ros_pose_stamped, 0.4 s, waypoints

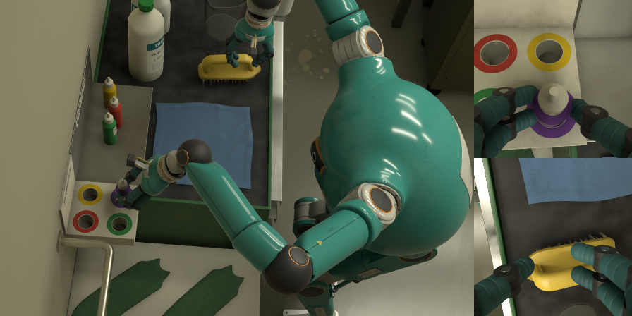R 368 -156 112, 8 0 -100, 100 0 8, 32, tips 0 -25 145, 12 24 147, -12 24 147. L 619 208 66, 62 -5 -78, -8 -100 0, 25, tips 0 21 145, 12 -21 146, -12 -21 146. Base. Camera 485 1044 1563, -6 -53 -84, -99 -4 10
right_pose: {position: {x: 0.3680, y: -0.1558, z: 0.1121}, orientation: {x: 0.706, y: 0.707, z: 0.029, w: 0.028}}
right_gripper: {position: 0.0315}
right_thumb: {thumb_x: 0.0000, thumb_y: -0.0250, thumb_z: 0.1453}
right_index: {index_x: 0.0115, index_y: 0.0236, index_z: 0.1467}
right_middle: {middle_x: -0.0115, middle_y: 0.0236, middle_z: 0.1467}
left_pose: {position: {x: 0.6189, y: 0.2076, z: 0.0662}, orientation: {x: 0.944, y: -0.040, z: 0.328, w: 0.014}}
left_gripper: {position: 0.0248}
left_thumb: {thumb_x: 0.0000, thumb_y: 0.0213, thumb_z: 0.1451}
left_index: {index_x: 0.0115, index_y: -0.0208, index_z: 0.1462}
left_middle: {middle_x: -0.0115, middle_y: -0.0206, middle_z: 0.1463}
base: {forward: 0.0000, left: 0.0000, turn_left: 0.000}

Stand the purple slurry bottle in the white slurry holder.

right_pose: {position: {x: 0.3682, y: -0.1558, z: 0.1122}, orientation: {x: 0.706, y: 0.707, z: 0.029, w: 0.028}}
right_gripper: {position: 0.0322}
right_thumb: {thumb_x: 0.0000, thumb_y: -0.0253, thumb_z: 0.1449}
right_index: {index_x: 0.0115, index_y: 0.0235, index_z: 0.1464}
right_middle: {middle_x: -0.0115, middle_y: 0.0235, middle_z: 0.1464}
left_pose: {position: {x: 0.6189, y: 0.2075, z: 0.0682}, orientation: {x: 0.945, y: -0.040, z: 0.325, w: 0.012}}
left_gripper: {position: 0.0287}
left_thumb: {thumb_x: 0.0000, thumb_y: 0.0238, thumb_z: 0.1452}
left_index: {index_x: 0.0115, index_y: -0.0234, index_z: 0.1463}
left_middle: {middle_x: -0.0115, middle_y: -0.0232, middle_z: 0.1464}
